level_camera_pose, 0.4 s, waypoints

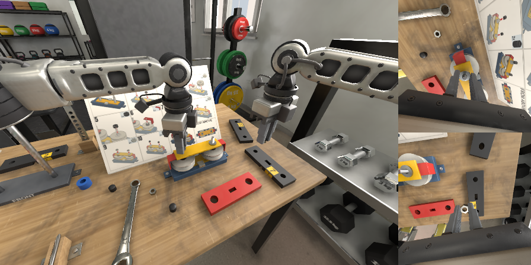R 188 256 332, 1 100 0, 85 0 52, 16. L -51 277 319, 0 100 0, 14 0 99, 22. Base. Head 0 36. Camera 379, 0 58 81, 100 0 0
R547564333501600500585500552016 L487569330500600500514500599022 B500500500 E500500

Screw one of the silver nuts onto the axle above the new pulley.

R547564333501600500585500552000 L487573330500600500514500599037
